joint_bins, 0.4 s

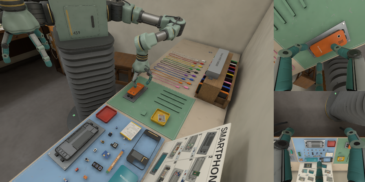R joints 106 48 -74 118 -120 140 110, 390 -229 314, 0 0 -100, 0 100 0, 142, tips 0 -82 147, 71 41 147, -71 41 147. L joints 81 52 -93 128 -133 103 -16, 384 221 64, 1 -1 -100, 50 -87 1, 72, tips 0 44 148, 38 -22 146, -38 -22 147. Torso joints 346. Base. Camera 981 -130 584, -66 38 -65, 45 89 6

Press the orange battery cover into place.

128 128 128 128 128 128 128 255 128 128 128 128 128 128 128 128 128 128 127 128 128 128 128 128 130 128 128 128 128 128 128 128 128 128 128 128 128 128
